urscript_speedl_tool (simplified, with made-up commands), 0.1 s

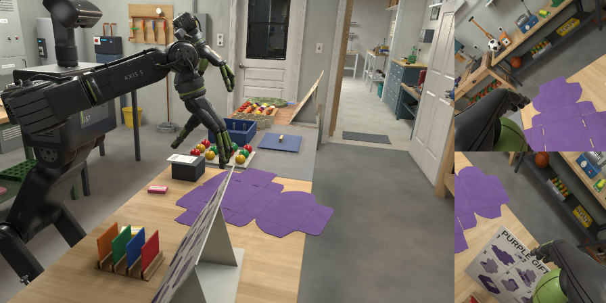R -58 282 761, -32 95 1, 95 32 -3, 96, tips 15 -12 123, 21 106 124, 4 106 125, -13 107 122, -28 104 102. L -42 195 1169, 0 100 0, -98 0 22, 96, tips 15 12 123, 21 -106 124, 4 -106 125, -13 -107 122, -28 -104 102. Base. Camera 617, 1 34 94, 100 -3 0

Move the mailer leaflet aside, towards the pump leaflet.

right: speedl(in_tool([0.000, 0.000, 0.000, 0.00, 0.00, 0.00]), a=5)
right: rq_move(0)
right: set_thumb([0.000, 0.000, 0.000])
right: set_index([0.000, 0.000, 0.000])
right: set_middle([0.000, 0.000, 0.000])
right: set_ring([0.000, 0.000, 0.000])
right: set_little([0.000, 0.000, 0.000])
left: speedl(in_tool([0.000, 0.000, 0.000, 0.00, 0.00, 0.00]), a=5)
left: rq_move(0)
left: set_thumb([0.000, 0.000, 0.000])
left: set_index([0.000, 0.000, 0.000])
left: set_middle([0.000, 0.000, 0.000])
left: set_ring([0.000, 0.000, 0.000])
left: set_little([0.000, 0.000, 0.000])
set_base([0.199, 0.002, -0.25])
